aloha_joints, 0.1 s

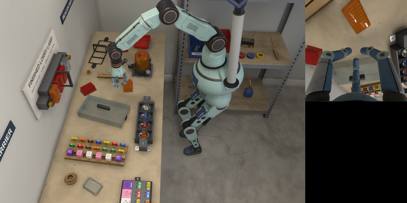R joints -9 39 81 -2 52 -102, 558 89 107, -1 -1 -100, -38 92 0, 26, tips 0 -21 146, 18 11 146, -18 11 146. Torso joints 271. Base. Camera 506 1306 1323, -8 -65 -76, -99 12 0
[-0.157, 0.681, 1.422, -0.034, 0.909, -1.788, 0.18, 0.000, -0.021, 0.146, 0.018, 0.011, 0.146, -0.018, 0.011, 0.146, 0.271, 0.000, 0.000, 0.000]

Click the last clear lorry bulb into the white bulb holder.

[-0.082, 0.729, 1.324, -0.022, 0.949, -1.691, 0.18, 0.000, -0.021, 0.146, 0.018, 0.010, 0.146, -0.018, 0.011, 0.146, 0.271, 0.000, 0.000, 0.000]
